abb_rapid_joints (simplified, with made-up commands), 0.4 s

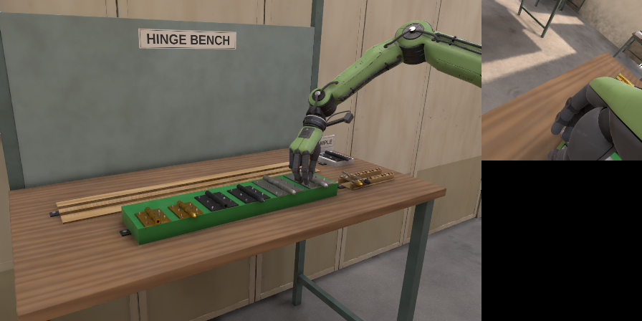R joints -44 121 82 37 92, 506 -432 83, -1 5 -100, 77 64 2, 18, tips 15 30 125, 24 63 126, 6 63 125, -10 41 66. Torso joints 652. Base. Camera 888 494 431, -20 -93 -29, -98 20 2
MoveAbsJ [-43.6,120.8,82.2,37.4,92.4], v10, fine, tool0;
g_MoveTo 18.1;
Set_thumb [15.1,30.0,124.5];
Set_index [24.1,62.9,125.5];
Set_middle [6.1,63.5,125.3];
Set_ring [-9.8,40.6,66.3];
Set_torso [652.5];
Set_base [0.0,0.0,0.0];

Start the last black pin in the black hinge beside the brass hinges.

MoveAbsJ [-43.7,120.7,81.9,37.6,92.3], v300, fine, tool0;
g_MoveTo 18.0;
Set_thumb [15.1,30.5,123.9];
Set_index [23.7,63.3,125.1];
Set_middle [6.1,63.8,124.9];
Set_ring [-9.8,40.6,66.4];
Set_base [-12.1,0.9,-8.7];
